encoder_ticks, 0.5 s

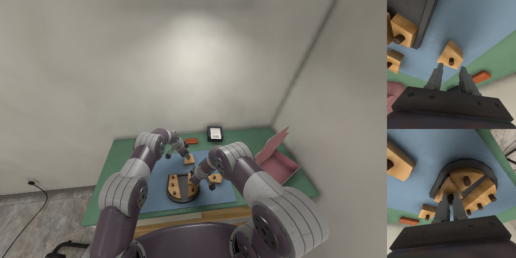R joints -16 6 83 69 64 11 -95, 412 -50 89, 23 25 -94, -75 66 0, 14. L joints -16 58 22 58 30 32 -73, 583 -21 102, 16 -32 -94, 90 43 0, 40. Torso joints 809. Base. Camera 25 -9 869, 72 -8 -69, -11 -99 0
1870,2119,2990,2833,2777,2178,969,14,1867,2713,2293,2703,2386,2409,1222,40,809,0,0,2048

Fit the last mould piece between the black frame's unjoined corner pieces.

1872,2147,3041,2759,2796,2177,946,0,1867,2713,2293,2703,2386,2409,1222,40,809,0,0,2048
